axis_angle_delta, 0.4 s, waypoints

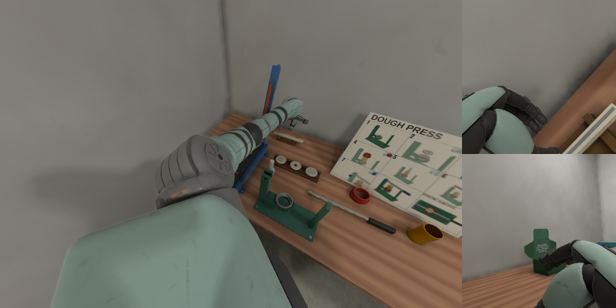R 429 -348 193, 64 60 -47, 76 -48 43, 81, tips 13 -10 103, 18 89 104, 3 90 105. L 582 593 95, -2 3 -100, -82 -57 0, 30, tips 13 -18 104, 18 -61 105, 3 -61 105. Base. Head 68 46. Camera 59 75 644, 20 64 -74, 93 -37 -7

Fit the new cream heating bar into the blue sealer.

right position: -0.1 0.0 0.0; rotation: -0.04 -1.00 -0.09 0.1
left position: 0.0 0.0 -4.5; rotation: 0.62 0.49 -0.62 0.1; gripper: 1.6; thumb: 0.0 -0.7 -0.1; index: 0.0 0.5 -0.1; middle: 0.0 0.3 -0.1
base: 0.0 0.0 0.0
head: -0.1 0.0
